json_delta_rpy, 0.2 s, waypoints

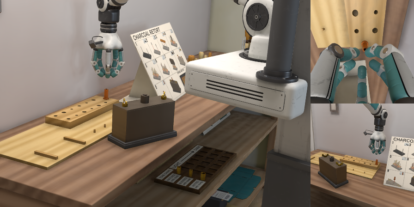R 744 -119 134, -1 0 -100, 73 -68 -1, 27, tips 0 -21 147, 21 -7 147, 13 18 146, -13 17 147, -20 -7 147. Base. Camera -531 1188 580, 60 -75 -29, -77 -64 6

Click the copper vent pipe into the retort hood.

{"arm": {"position": {"x": 9.2, "y": -6.1, "z": -12.2}, "rotation": {"roll": -0.1, "pitch": -0.5, "yaw": 0.0}, "thumb": {"thumb_x": 0.0, "thumb_y": 0.1, "thumb_z": 0.2}, "index": {"index_x": 0.2, "index_y": 0.0, "index_z": 0.0}, "middle": {"middle_x": -0.4, "middle_y": -0.1, "middle_z": 0.2}, "ring": {"ring_x": 0.5, "ring_y": 0.1, "ring_z": -0.2}, "little": {"little_x": 0.3, "little_y": -0.3, "little_z": -0.4}}}
